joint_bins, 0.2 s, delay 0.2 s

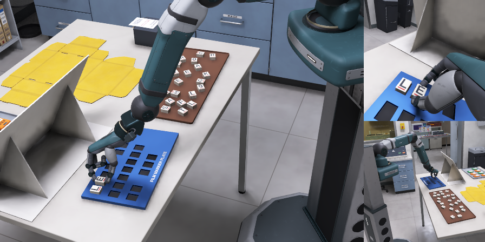R joints -3 76 79 -20 40, 728 63 27, 21 39 -90, 88 -47 0, 13, tips 16 27 124, 15 65 125, 7 44 63. Torso joints 788. Base. Camera 689 1049 937, -16 -78 -61, -97 23 -5

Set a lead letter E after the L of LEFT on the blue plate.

128 128 128 128 128 26 127 119 131 126 135 130 128 128 128 128 128 128 128
